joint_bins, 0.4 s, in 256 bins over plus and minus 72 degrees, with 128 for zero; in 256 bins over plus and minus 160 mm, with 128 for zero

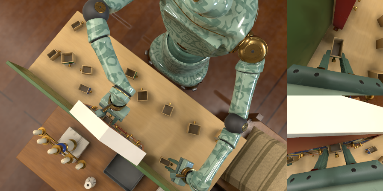R joints 127 12 -111 81 107 -78 93, 652 -40 264, 56 1 -83, 1 -100 0, 42. L joints 71 32 -34 49 113 -109 -39, 656 302 88, 14 -55 -83, -97 -24 0, 29. Torso joints 253. Base. Camera 569 84 1335, -8 -6 -100, -62 79 0

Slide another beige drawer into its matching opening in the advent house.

131 131 127 138 127 127 135 96 128 128 128 128 128 128 128 0 128 128 128 128
